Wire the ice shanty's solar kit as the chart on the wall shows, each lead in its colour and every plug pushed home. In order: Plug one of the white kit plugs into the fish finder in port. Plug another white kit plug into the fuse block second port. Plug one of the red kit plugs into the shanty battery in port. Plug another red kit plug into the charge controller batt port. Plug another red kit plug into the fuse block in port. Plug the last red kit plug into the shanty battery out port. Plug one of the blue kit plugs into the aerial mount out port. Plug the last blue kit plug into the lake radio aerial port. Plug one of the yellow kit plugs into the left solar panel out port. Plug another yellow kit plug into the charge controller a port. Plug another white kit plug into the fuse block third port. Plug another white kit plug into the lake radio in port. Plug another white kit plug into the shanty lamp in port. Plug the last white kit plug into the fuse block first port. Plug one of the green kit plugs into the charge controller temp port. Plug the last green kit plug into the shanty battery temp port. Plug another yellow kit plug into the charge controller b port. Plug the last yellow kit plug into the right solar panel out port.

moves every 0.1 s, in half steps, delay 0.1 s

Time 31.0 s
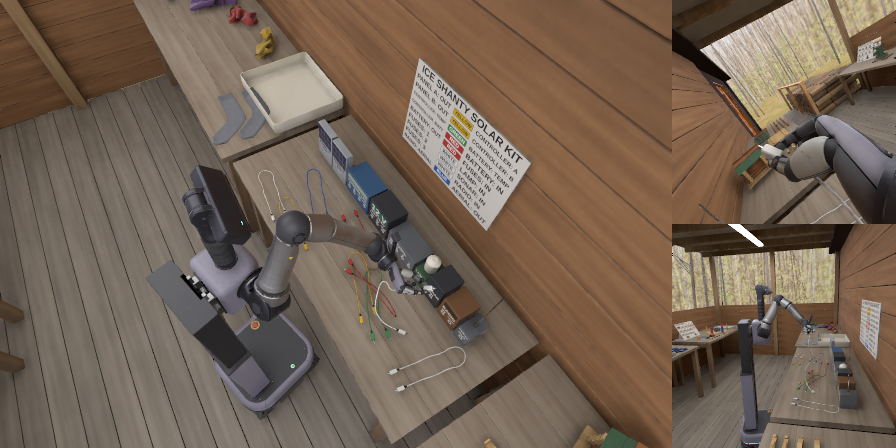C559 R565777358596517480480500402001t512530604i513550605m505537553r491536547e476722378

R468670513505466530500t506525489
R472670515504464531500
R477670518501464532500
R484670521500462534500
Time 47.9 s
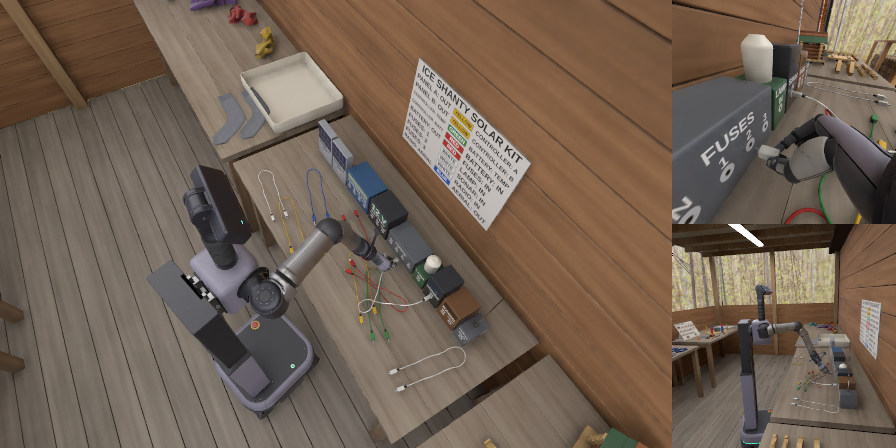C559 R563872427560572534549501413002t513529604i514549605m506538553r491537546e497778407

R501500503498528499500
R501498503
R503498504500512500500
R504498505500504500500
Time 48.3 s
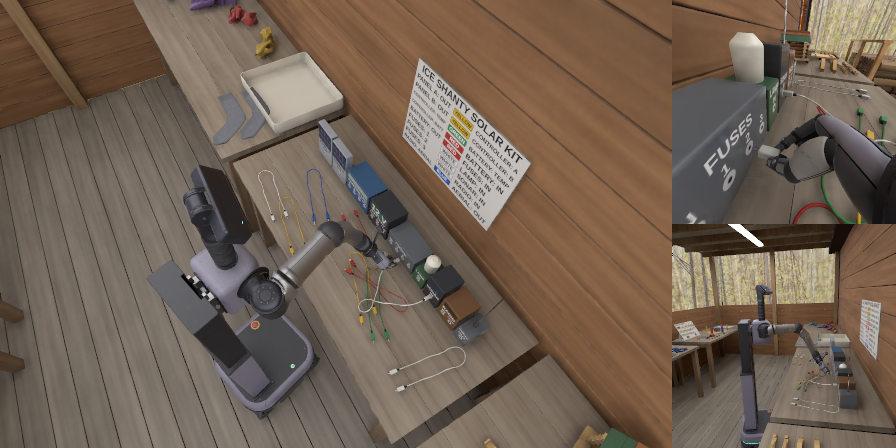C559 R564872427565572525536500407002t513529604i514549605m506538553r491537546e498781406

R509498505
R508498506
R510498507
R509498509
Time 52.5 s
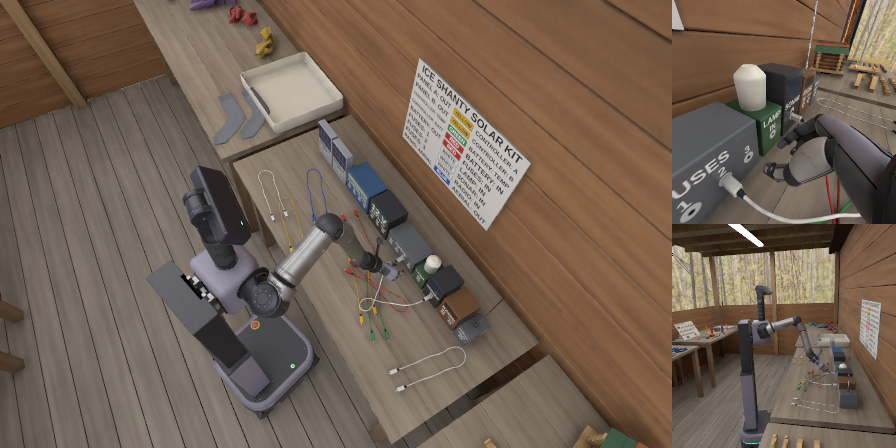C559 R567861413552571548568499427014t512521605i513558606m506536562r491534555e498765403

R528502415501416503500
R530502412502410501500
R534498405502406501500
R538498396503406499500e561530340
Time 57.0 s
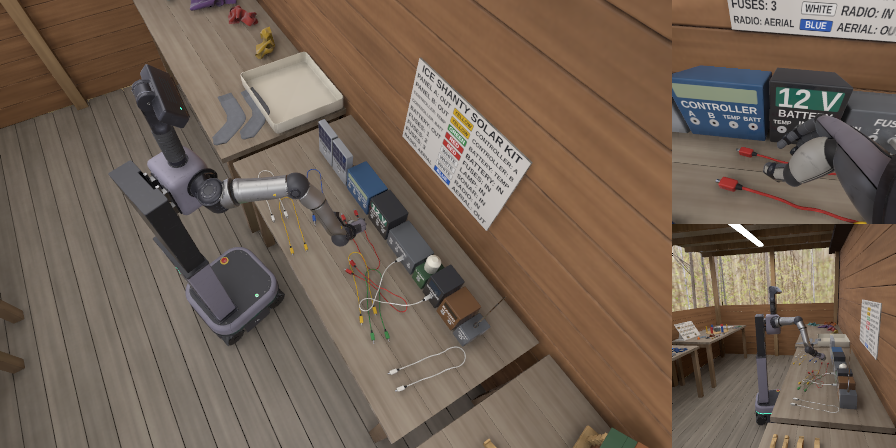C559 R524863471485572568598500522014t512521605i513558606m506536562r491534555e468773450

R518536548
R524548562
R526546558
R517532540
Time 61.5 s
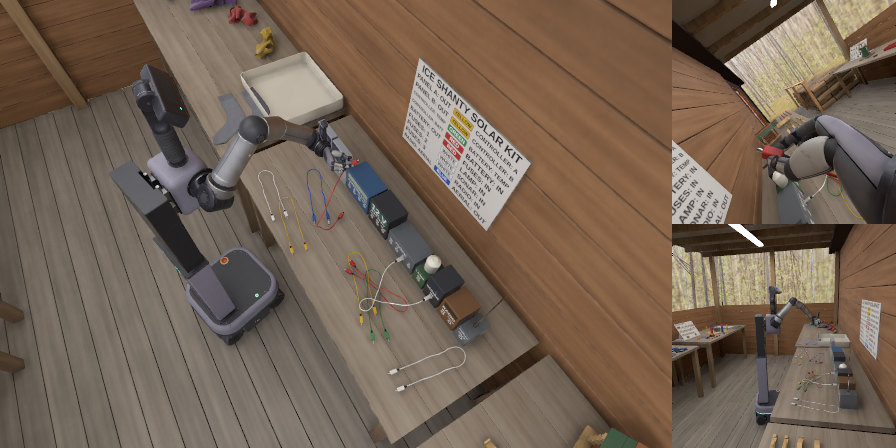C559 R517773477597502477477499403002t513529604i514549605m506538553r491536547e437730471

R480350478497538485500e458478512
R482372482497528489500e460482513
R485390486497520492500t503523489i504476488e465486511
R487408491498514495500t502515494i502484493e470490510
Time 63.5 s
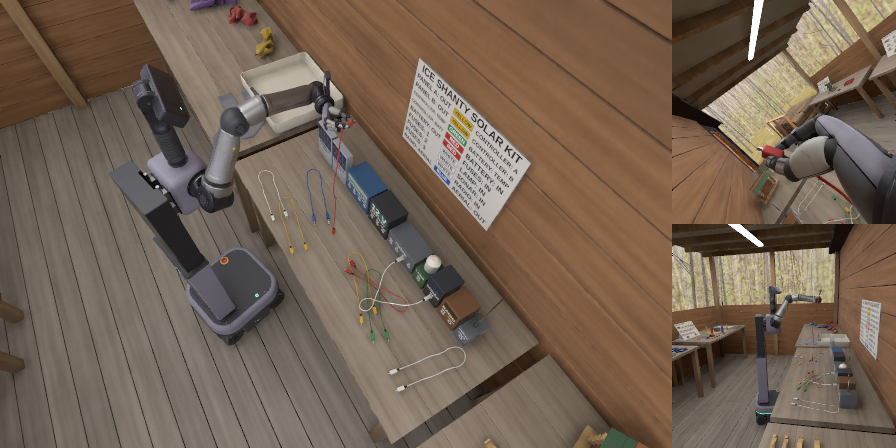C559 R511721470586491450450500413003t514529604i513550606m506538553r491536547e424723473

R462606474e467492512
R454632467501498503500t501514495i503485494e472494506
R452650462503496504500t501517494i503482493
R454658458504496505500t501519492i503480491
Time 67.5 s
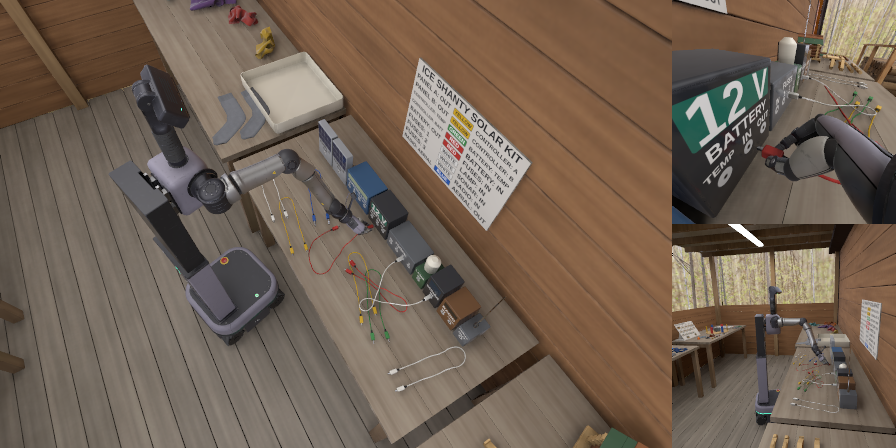C559 R540872468560575528544499410003t515528605i513550605m506538552r491536547e457782485

R510498512
R510498507
R510498507t500513495e496510503
R509496509
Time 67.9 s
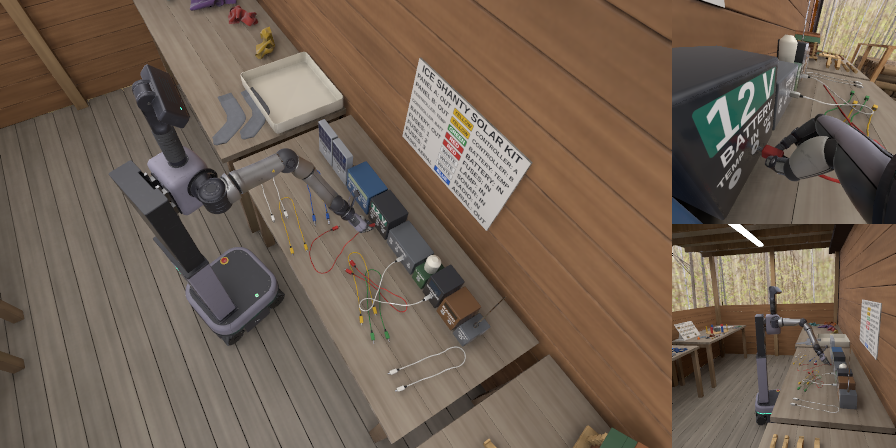C559 R542872469559576527542500409003t515528605i513550605m506538552r491536547e457784486

R508496511
R511496510
R512498511t501515495i503484494
R516496513t502518494i504481492
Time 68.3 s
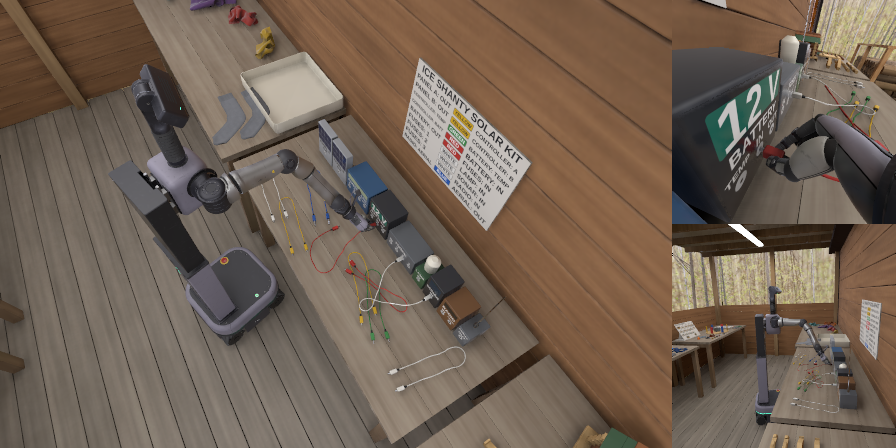C559 R543872470559576527542499409002t513529604i513550605m506538552r491536547e457785486

R515496514t503520492i504478490
R514498516501500498500t504522491i505476489
R514498516t505524489i505473487
R513500514t506525488i506472485
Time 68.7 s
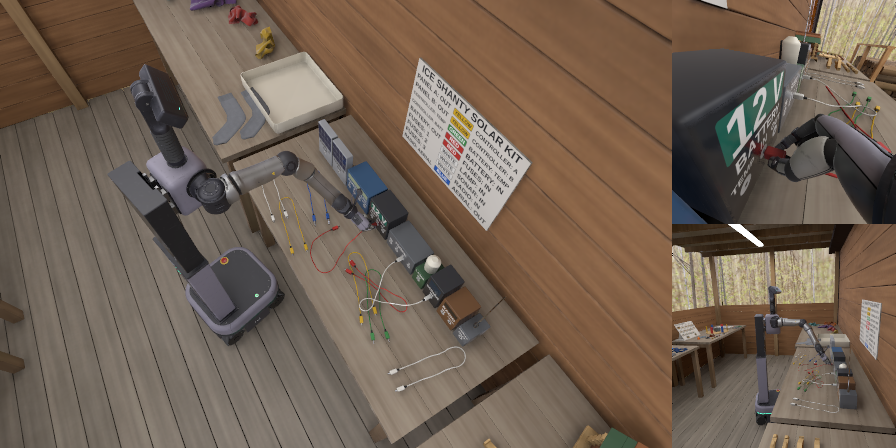C559 R544872471559576527542499409002t512530604i513550605m506538552r491536547e458785484

R511498513
hold
hold
hold
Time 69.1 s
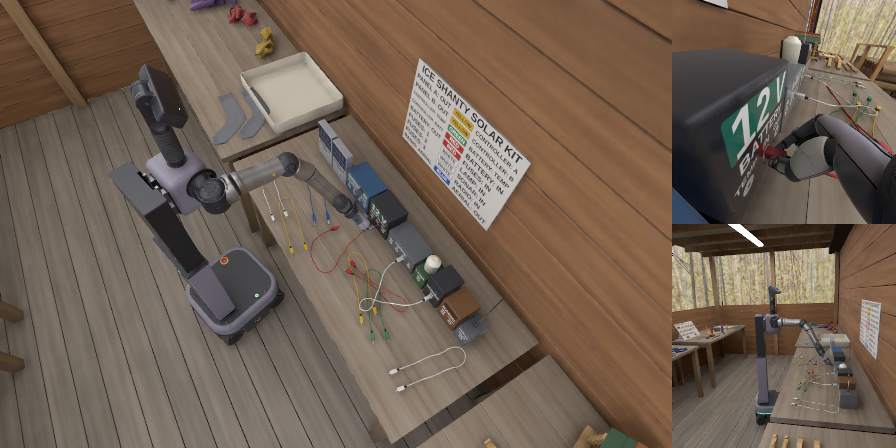C559 R545872471559576527541499409001t511530604i513550605m506538552r491536547e458786483

hold
R504498506
R499498502
R496498500
R494498499t505519493i504479491
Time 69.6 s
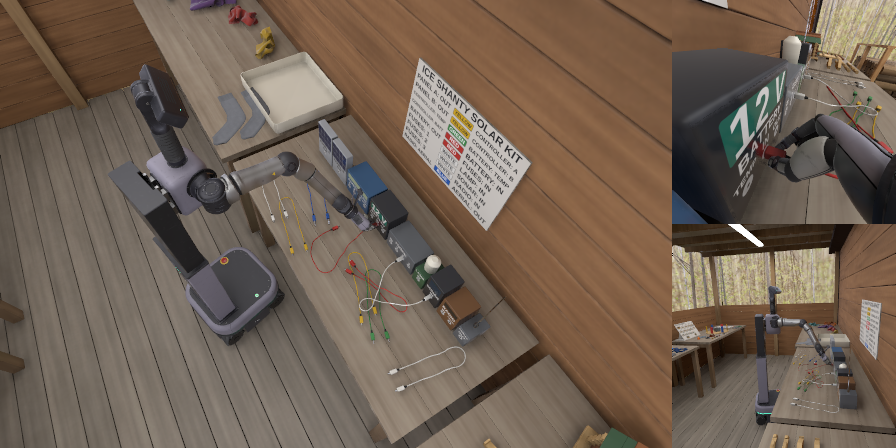C559 R544872471560576527542499409001t512530604i513550605m506538552r491536547e458786484

R494496499t501507498i501492498
Rt499500500i500501500
Rt499498500i500502500
Rt499497499i500503499
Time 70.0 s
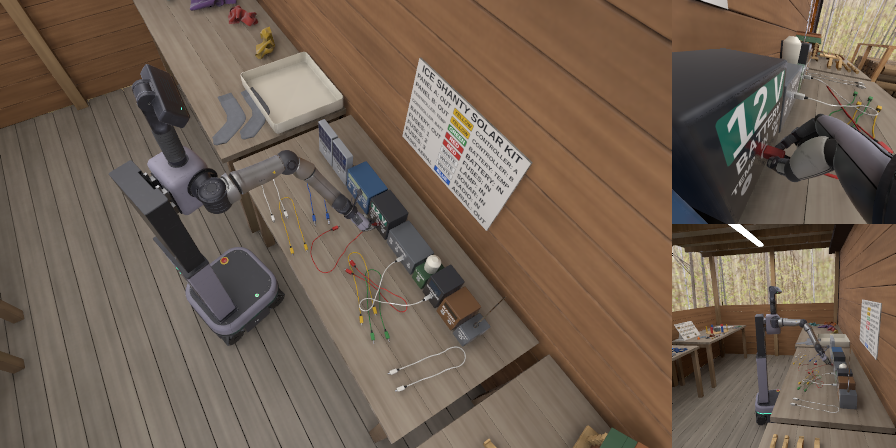C559 R544872471560576527542499409004t512529604i513552606m506538552r491536547e457785485

Rt500496499i500503499
Rt500495500i499504499m500499504r500499504
Ri500503500m500500505
Rt501497501m500500506r500499504
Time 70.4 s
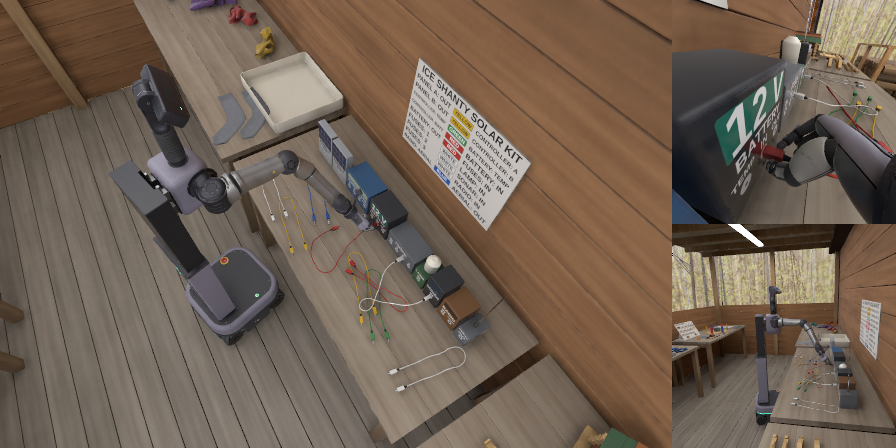C559 R544872471560576527542500409011t512524604i512557605m506537556r491535550e457785485

Rr500499504
Rr500499504
Ri500499500m499500502r500499504
R496494498t500498500i500501500
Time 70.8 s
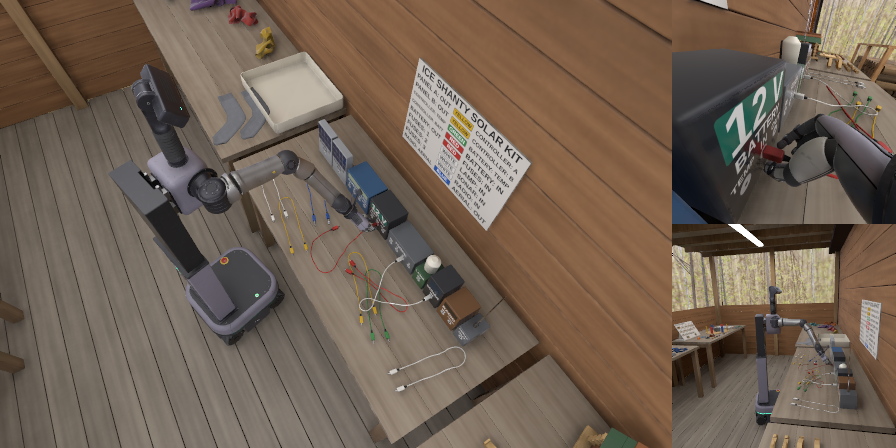C559 R544872471560576527542500409013t512522604i513557605m506537559r492534554e457785485

R486476493m500500502
R473456486
R454448476500496500500
R439448471501490498500m500500501
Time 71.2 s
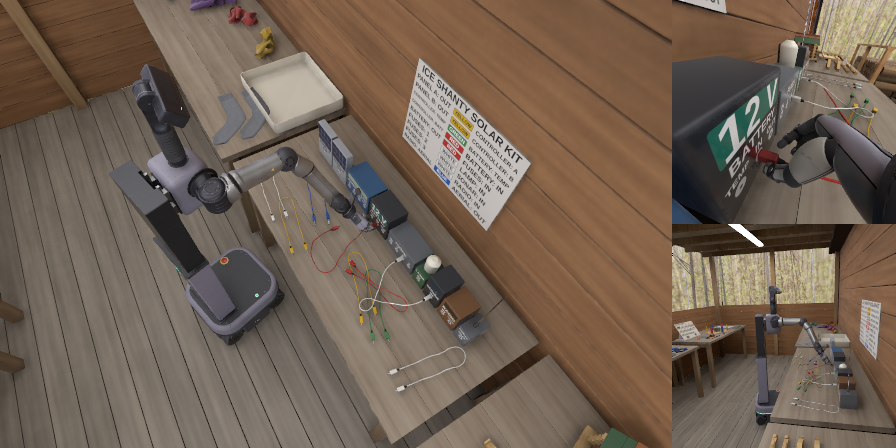C559 R541867469560575527542499409015t512520604i513558605m506537561r492534556e455779487

R422458464501484498500
R398474459502474496500
R373488457504466497500
R357496458505460496500
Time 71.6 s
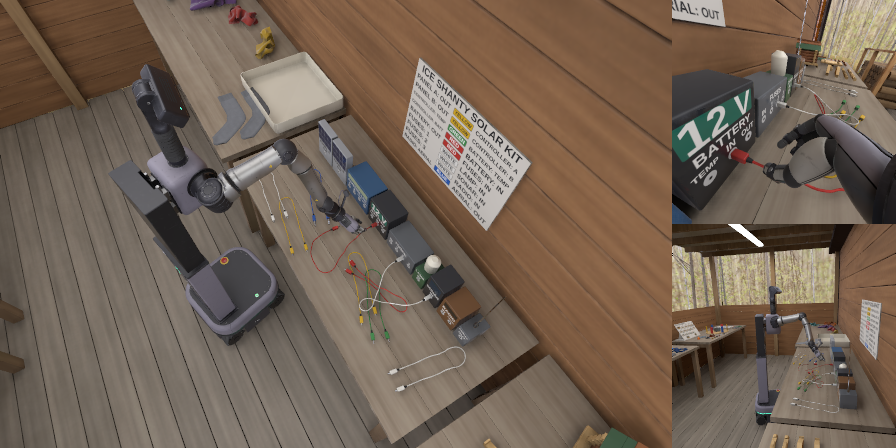C559 R526862461558575533552498414015t512520604i513558605m505537562r492534556e458765479

R354498461506458496500
R362500463506462496500e519492449
R386508473505470498500
R429526493504480500500
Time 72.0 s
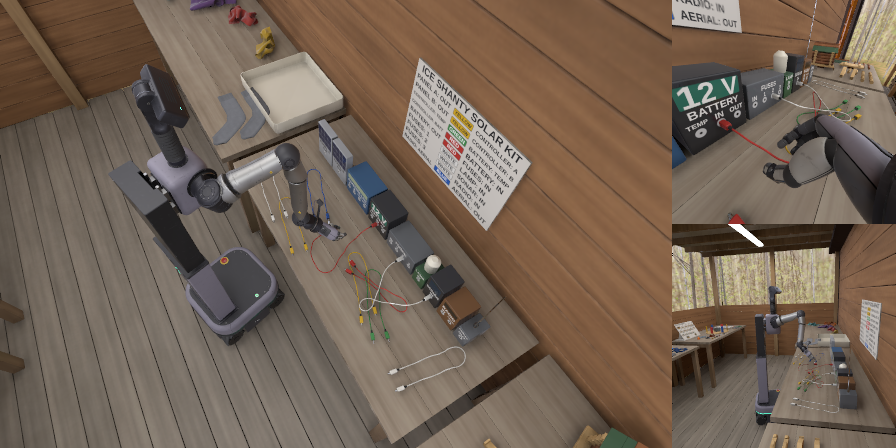C559 R507862456552573545567498426015t512520604i513558605m505537562r492534556e461761471

R469534509503488499500
R492528512
hold
hold
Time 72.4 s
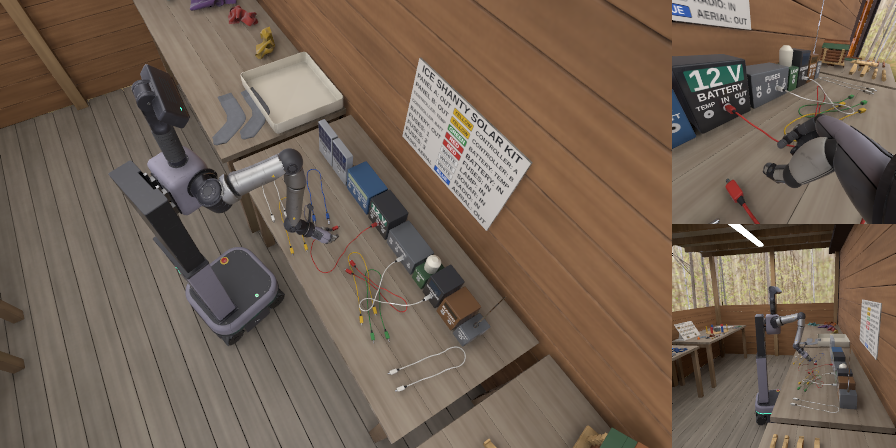C559 R501866457549572550572499430015t512520604i513558605m505537562r492534556e463766470

hold
hold
hold
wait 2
R480494512500512500500
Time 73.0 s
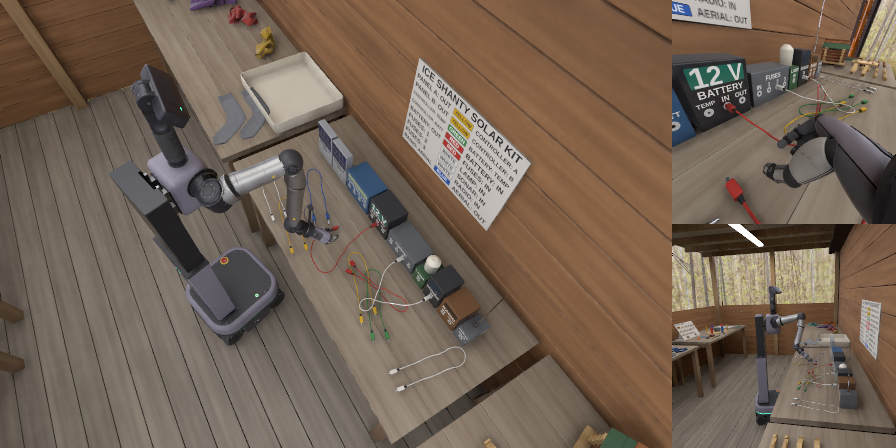C559 R501867457549572550572499431015t512520604i513558605m505537562r492534556e463767470

R462492526502526501500
R440496543500544500500
R430508554499556502500
R448524552499548502500
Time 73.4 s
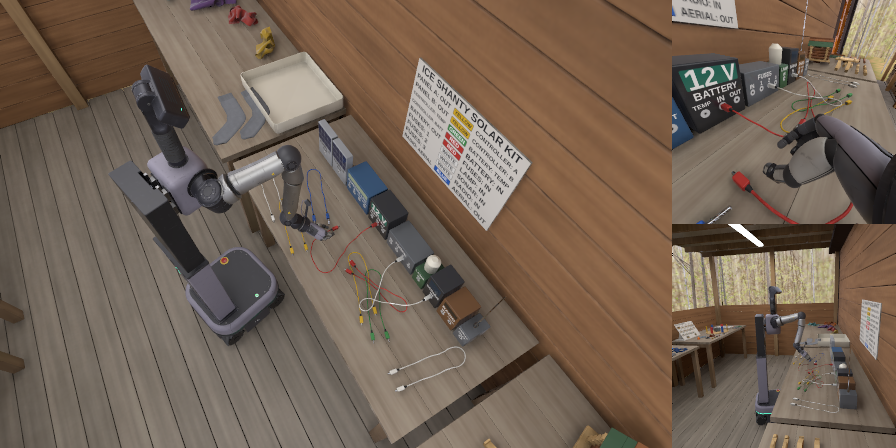C559 R494866462558571540557500418015t512520604i513558605m505537562r492534556e460765476

R478538543499534502500
R498532526
R503520513
hold
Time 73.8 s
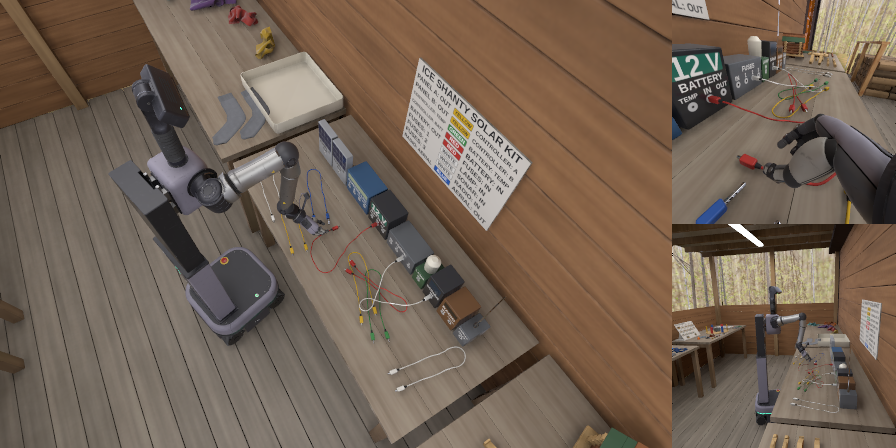C559 R492871467562572531545500411015t512520604i513558605m505537562r492534556e459768480

hold
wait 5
R500498500
hold
hold
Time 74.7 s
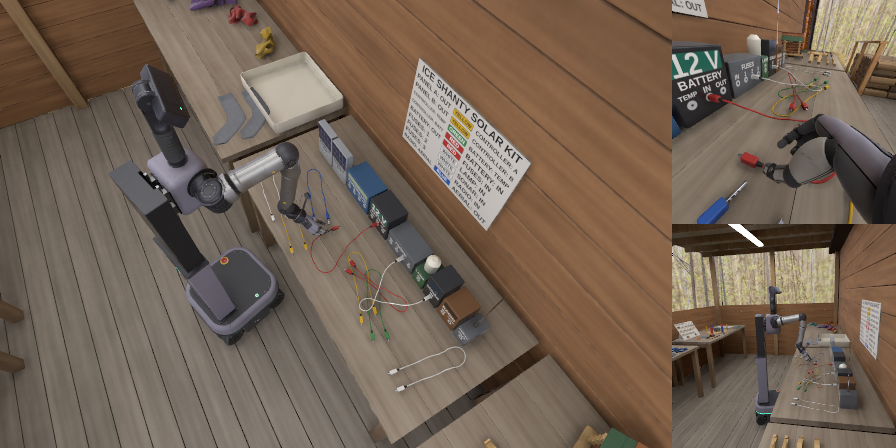C559 R492872467562572531544500410015t512520604i513558605m505537562r492534556e459769480

R512508508
R526520515
R538534522
R542542524
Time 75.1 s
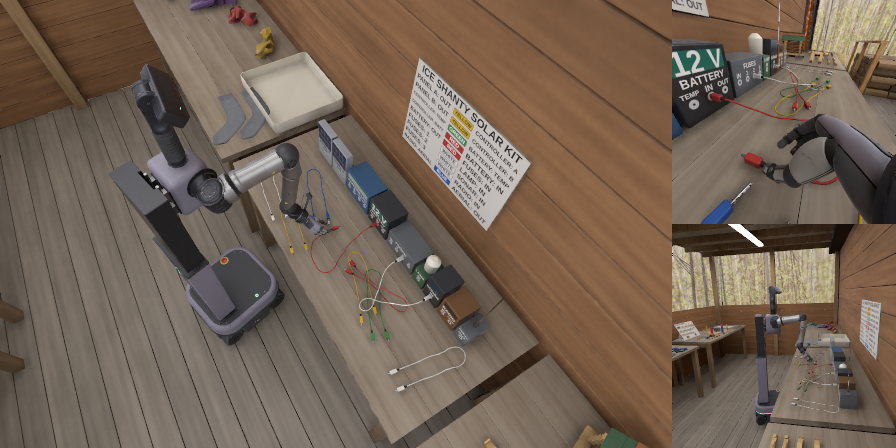C559 R495874468562572531544500410015t512520604i513558605m505537562r492534556e459770480

R535542520
R524538515t500504500i499497500
R512526508t501505500i500496500
Rt500505500i500496500
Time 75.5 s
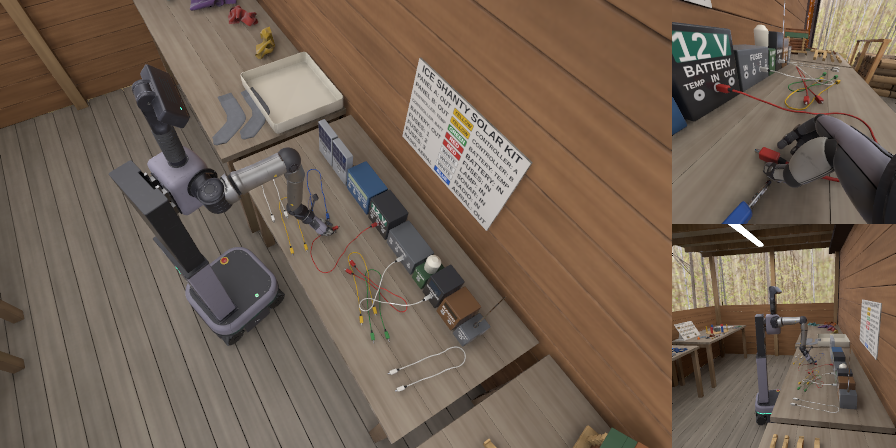C559 R500880471562572530544500410013t512522604i513557605m505537562r492534556e460777481

Rt500504500i500495500
Rt499503500i500496500
Rt499504500i500495500
Rt500504500i501495500
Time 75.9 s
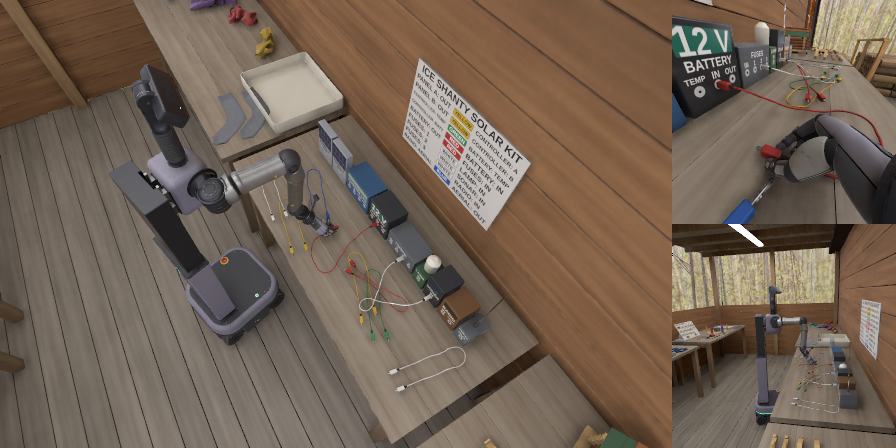C559 R501882472562572531544500410006t513526605i513552605m505537562r492534556e460779481

Rt499505500
Rt500510497i502491497r500500499
Rt501520492i503481492m500500497r500500497
R500494500t502527487i505474486
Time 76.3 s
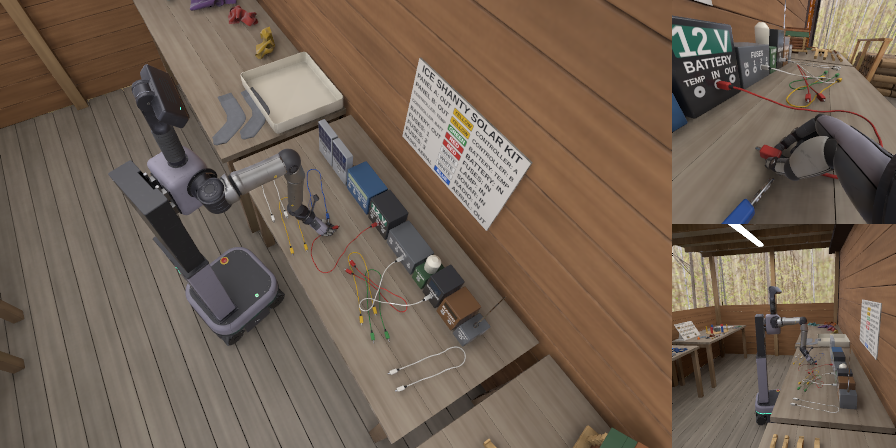C559 R501882472562572531544500410003t514528605i514550606m505537562r492534555e460779481

R502470501t501520492i503481492e496474503
R507442508t501516494i503484493m500500497r500500498e493448501
R535432533501496498500t501511496i500489495r500500498e490440502
R565438558500494500500i497488495m500500497r500500498e486448506
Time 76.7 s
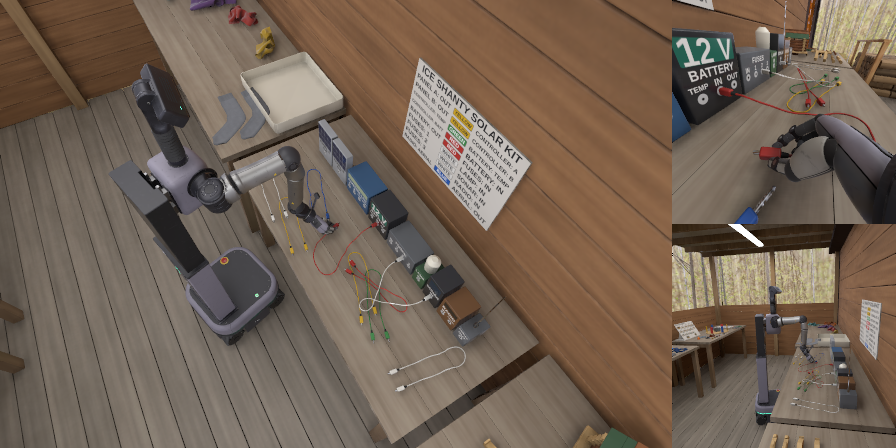C559 R503875473562572531545500411002t511529604i515550605m506537557r492534552e459772481

R593460577500492500500t505511496i500488495r500500498e488476510
R606480586500490500500m500500498r500500498e495506511
R601496579
R588506565t502513496m500500498r500501498
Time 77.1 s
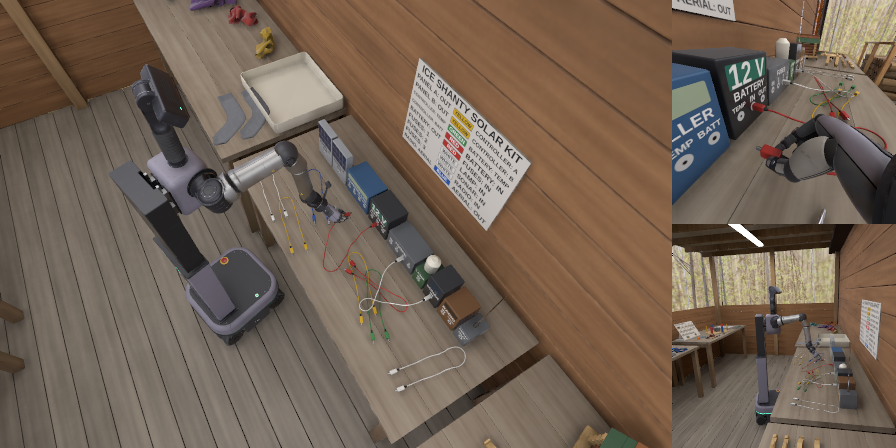C559 R518871485561572534549500413003t514528604i513549605m506537555r492534549e458771482

R558506541t501516494i502485494m500500498
R529502522t501519493i503483493
Rt501517494i503485494m500501499r500501499
Rt501511496i502489496m500501499
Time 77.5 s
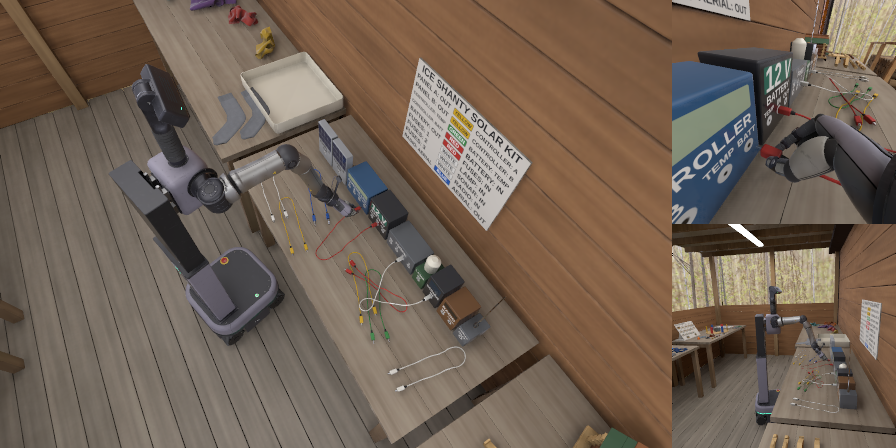C559 R526872490560572534549500413003t514528604i513549605m506537553r492535548e458775483

Rr500501499
hold
Rt501512496
hold
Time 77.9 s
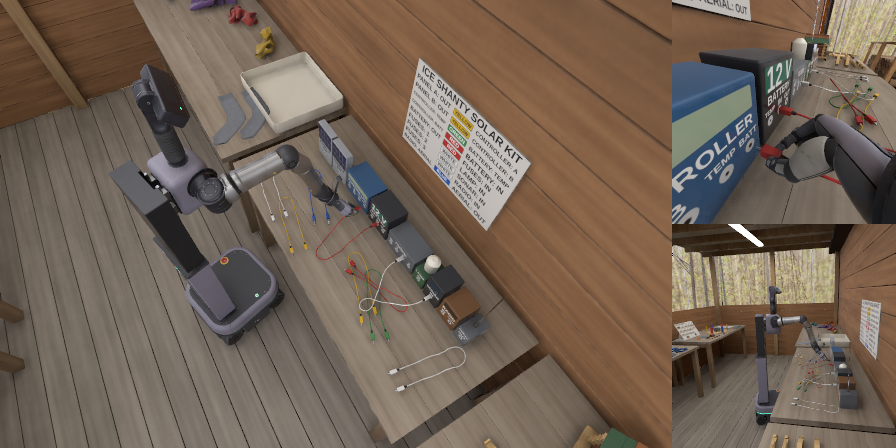C559 R526872491560572534549500413003t514528604i513549605m506538553r491536547e458775483

hold
R501498503499504502500
R502500505497510505500
R505500507
R505500507
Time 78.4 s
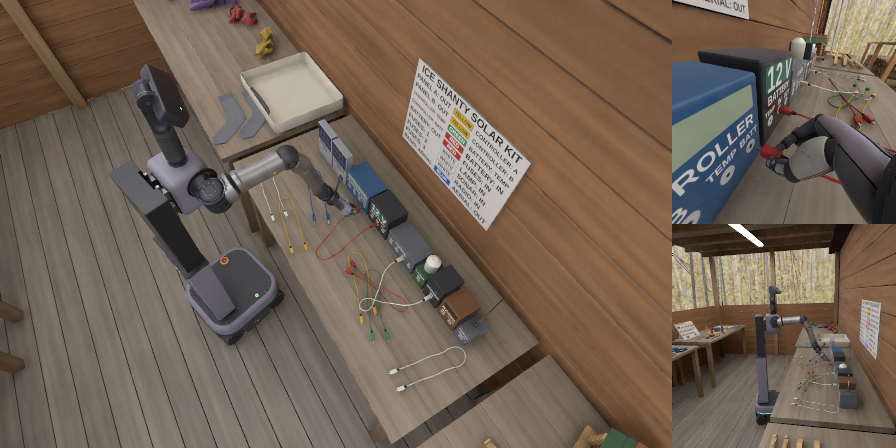C559 R526872491560573532547500412003t514528604i513549605m506538553r491536547e458776483

R505498507
R508498506
R508496506
R509498509
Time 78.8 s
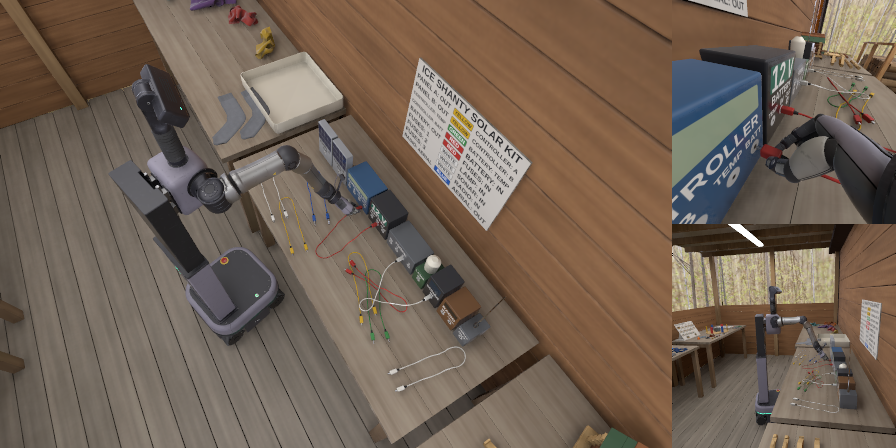C559 R528872492560574531546500411003t514528604i513549605m506538553r491536547e458777483

R509496509
R511496510
R512496511t502515495i502486495
R515496514t503517494i503484493
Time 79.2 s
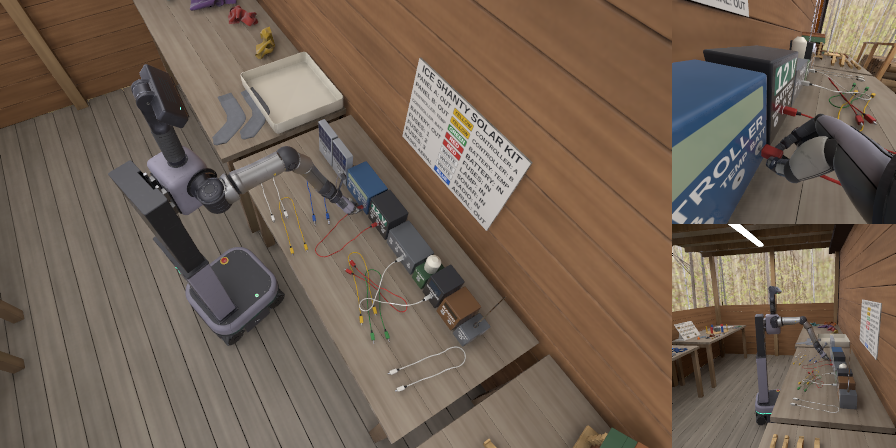C559 R529872493560574531545500411003t513528604i513550605m506538553r491536547e458777483

R517498515t504520493i504481492
R517498515t504521491i504478490
R517498515t505524490i505476488
R514498512t505524489i505474487
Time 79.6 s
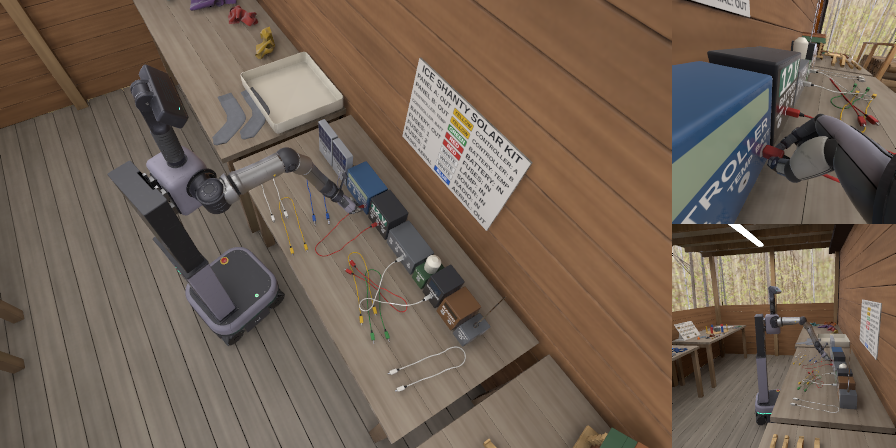C559 R531872494560574530545500411002t512530604i513550605m506538553r491536547e459779482

Rt506524489
R512498511
hold
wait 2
R511500510
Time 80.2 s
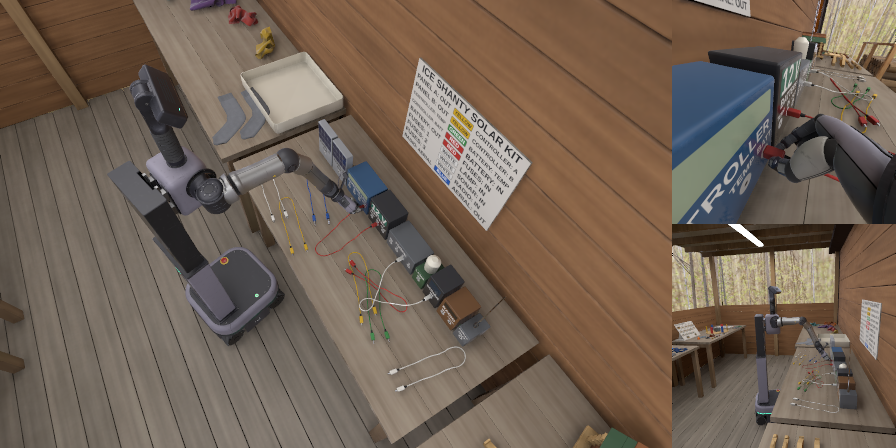C559 R531872494560574530545500411002t511530603i513550605m506538553r491536547e459779482

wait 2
R512500508t508524489
R506500505
R501500503
R498500499
R495498497t505518492i503480491
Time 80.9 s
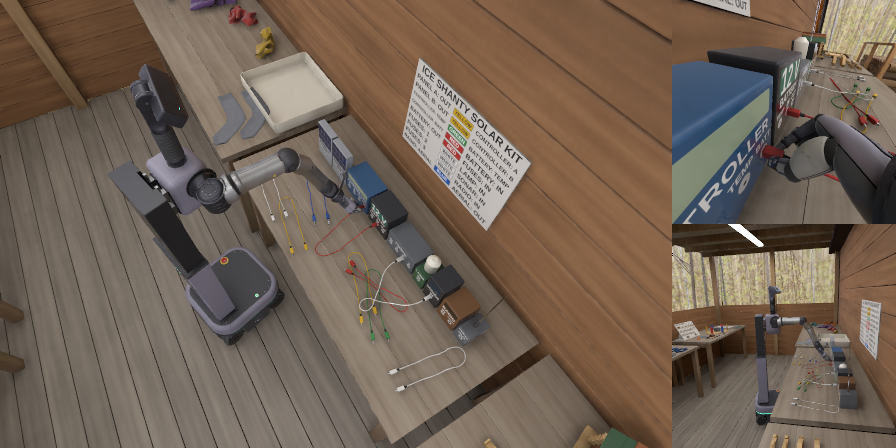C559 R531872493560574531545500411002t512530604i514550605m506538553r491536547e459779482

Rt501507498i501493498
Rt498499500i499501500
Rt498498500i497502500
Rt499497500i499503500
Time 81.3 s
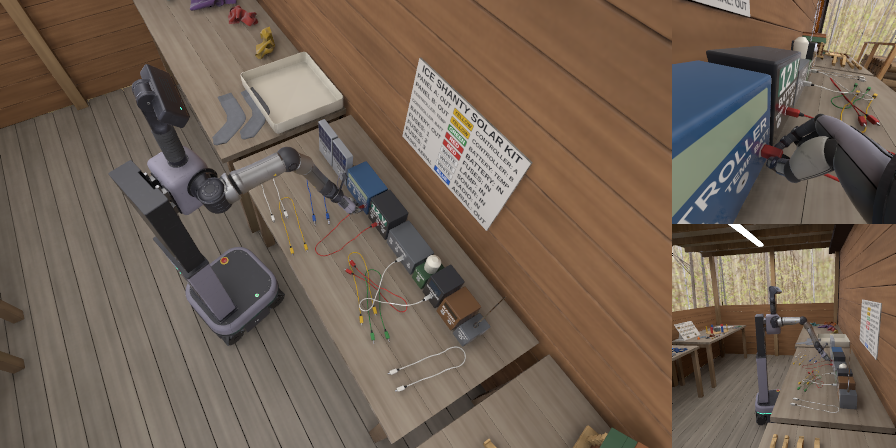C559 R530872493560574531546500411005t513528604i514552606m506538553r491536547e459778482

Rt500497500i500504500
Rt500495500i500504500m500498503r500499504
Rm500500505r500498505
Ri499501500m500500505r500498506
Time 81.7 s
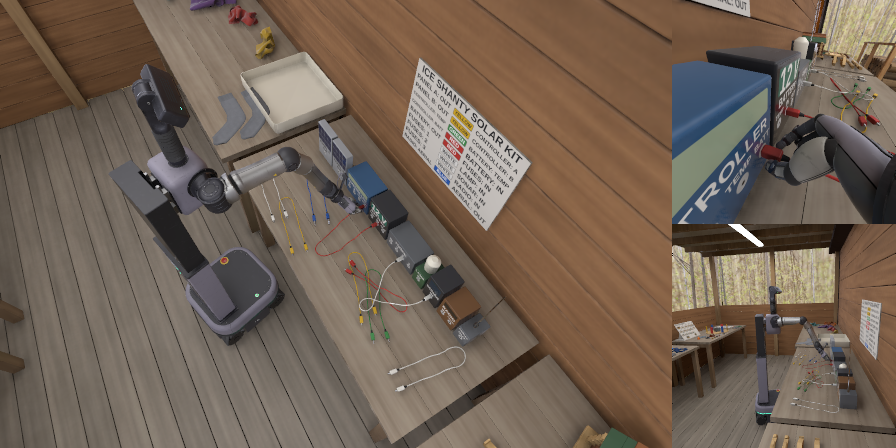C559 R530872493560574531546500411011t512523604i513556605m506537555r492535550e459778482

Rm500500505r500499505
Rm500500503
Rr500500502
Rm499500502
hold
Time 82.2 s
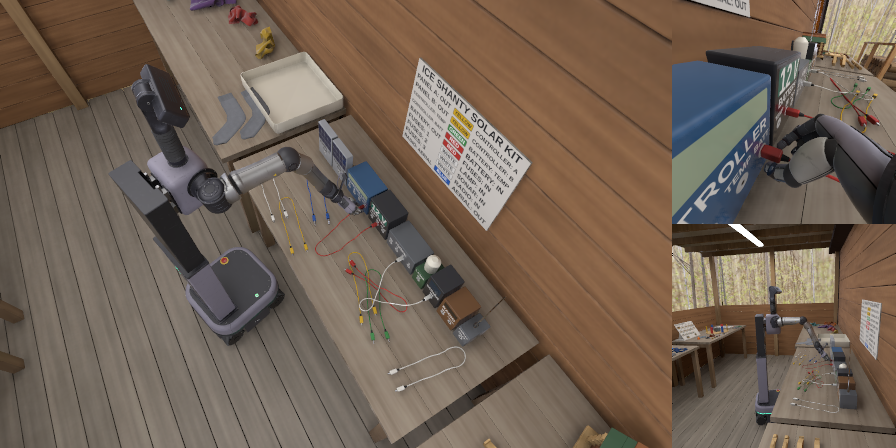C559 R530872493560574531546500411012t512522604i513557605m505537560r492534555e459778482

R496492500t501498501i500502500
R484472492m500500501
R472450481500494500500m500500501e489440503
R465442459498474499500e490422493
R465448441498452499500
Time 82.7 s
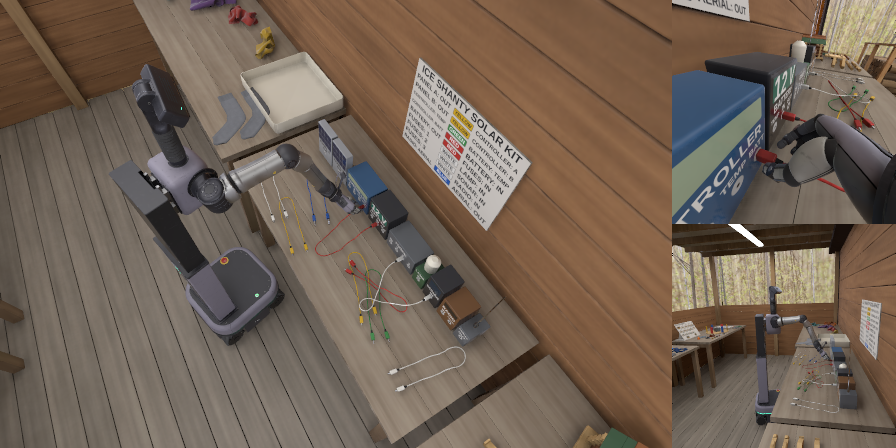C559 R528868492559574532547500412015t513520605i513558606m505537562r492534555e458774482

R466462426500436500500
R470478422502424501500
R472490423504418502500
R473496425504412502500
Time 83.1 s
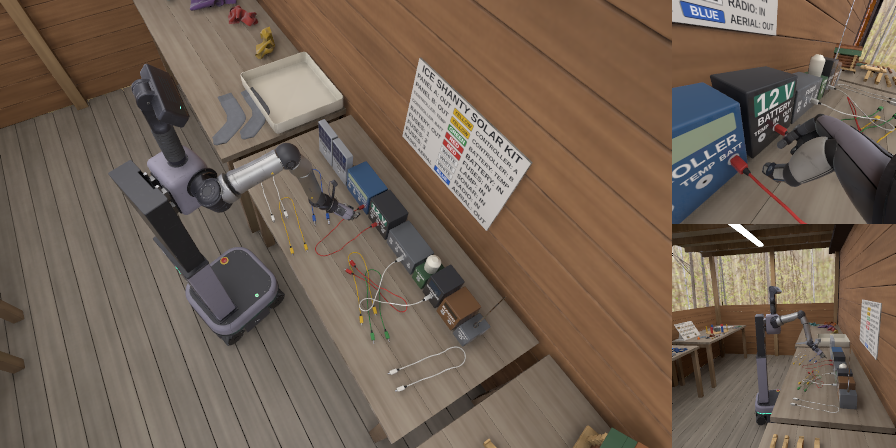C559 R523862479543574552578499437015t513520605i513558606m505537562r492534555e462761466

R475498426504408500500e527502325
R477498423503404499500e516514360
R479500419501402498500e509526399
R479500415500400500500e508538428
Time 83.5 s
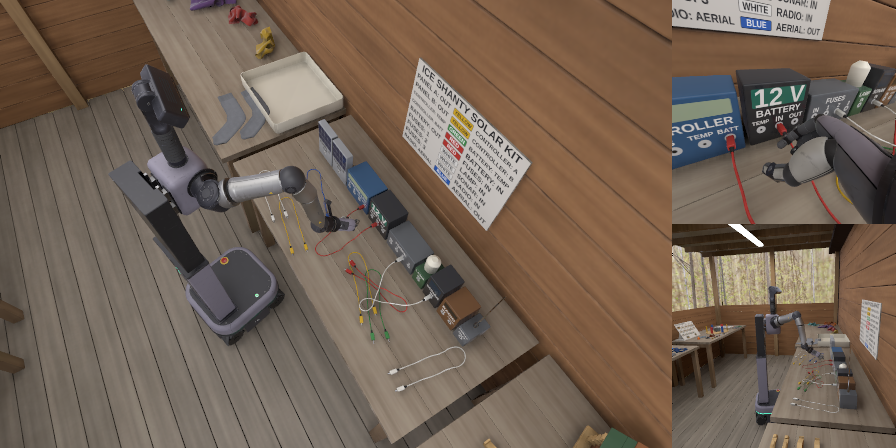C559 R520861469517572567597499476015t513520605i513558606m505537562r492534555e466761447

R477502409500396500500e510558445
R472502405499396502500e512576455
R469506403498404504500e509584457
R470508415497422505500
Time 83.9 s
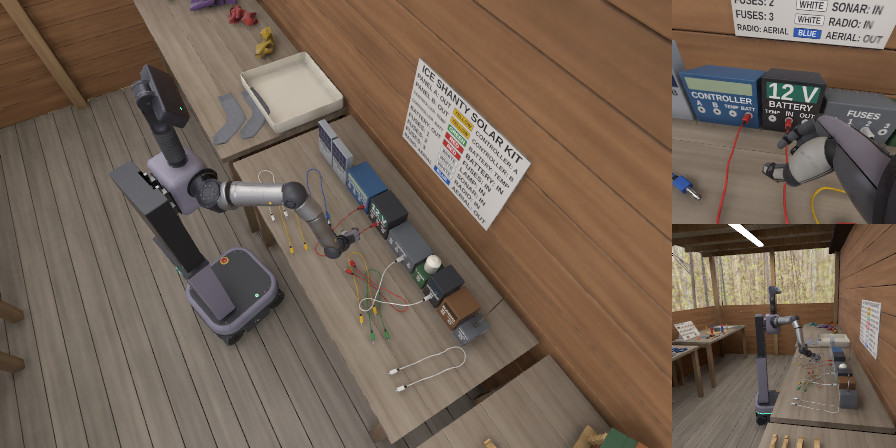C559 R516861455480572566595497531015t513520605i513558606m505537562r492534555e467769437

R478506442498450504500
hold
hold
R496498498
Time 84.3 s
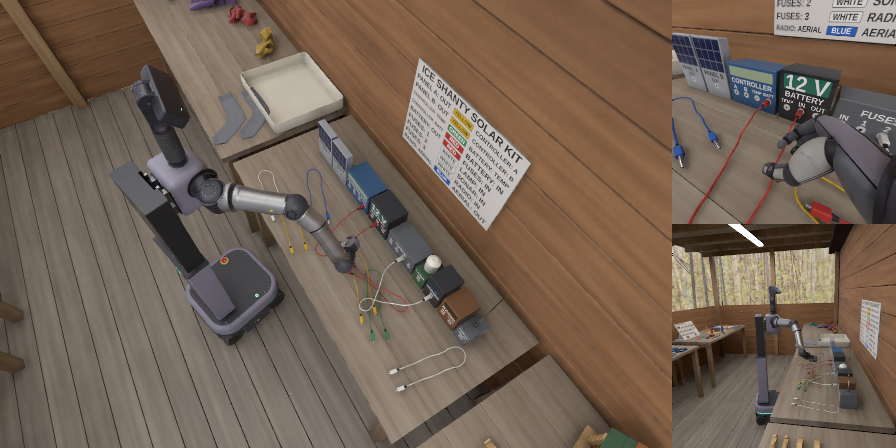C559 R512862446461572558583500556015t513520605i513558606m505537562r492534555e468779432

hold
hold
B499498500
B497489500
B493475500
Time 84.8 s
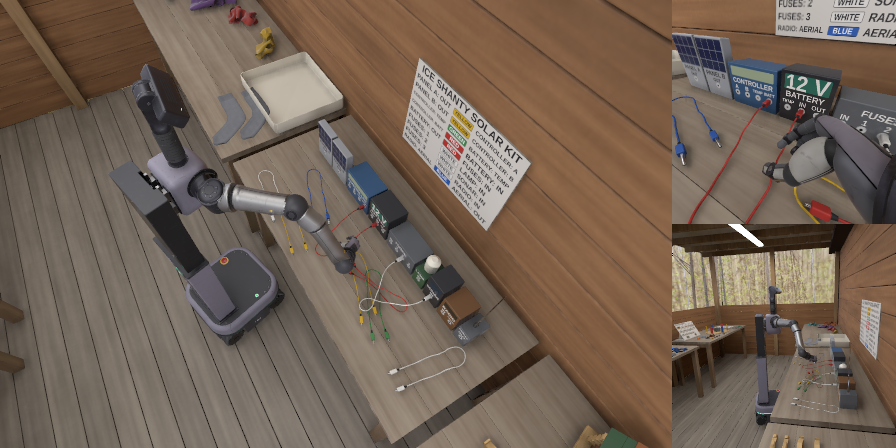C559 R512862445461572557582500557015t513520605i513558606m505537562r492534555e468779432

B490461500
B487451501
B485446501
B485447500
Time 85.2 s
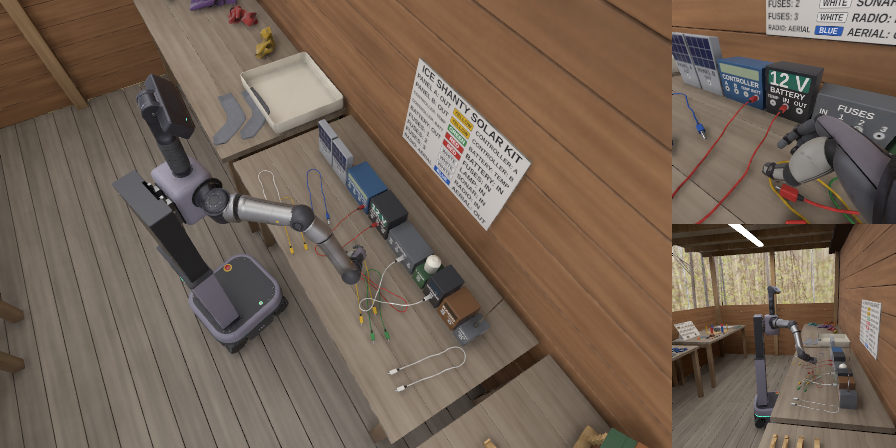C559 R520862432461572557582500557015t513520605i513558606m505537562r492534555e476780418

B488454500
B491465500
B494479500
hold
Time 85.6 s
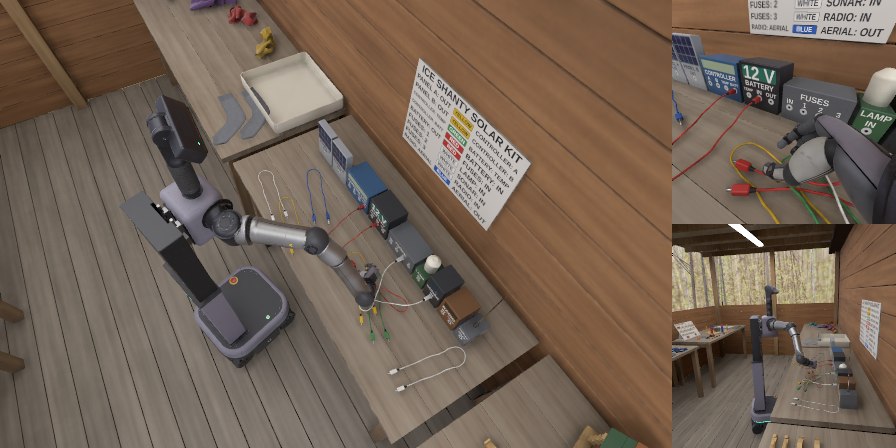C559 R531863413461572558582499557015t513520605i513558606m505537562r492534555e486779400

hold
hold
hold
hold
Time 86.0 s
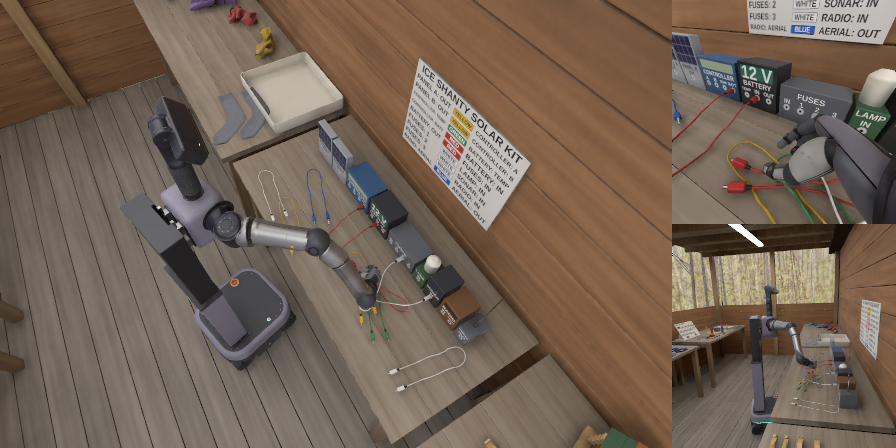C559 R531862413461572557582499557015t513520605i513558606m505537562r492534555e487779399

hold
hold
hold
R488518519
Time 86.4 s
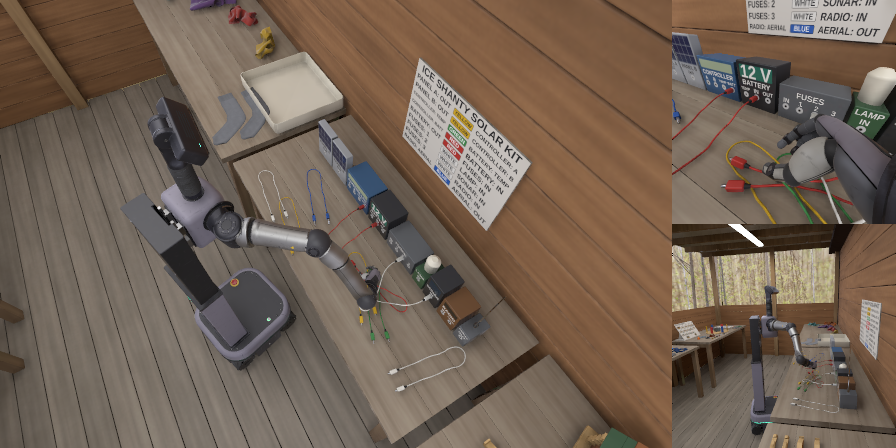C559 R531862412461572557582500557015t513520605i513558606m505537562r492534555e487779399

R481538533
R474548543499500502500
R474546541
R482530531
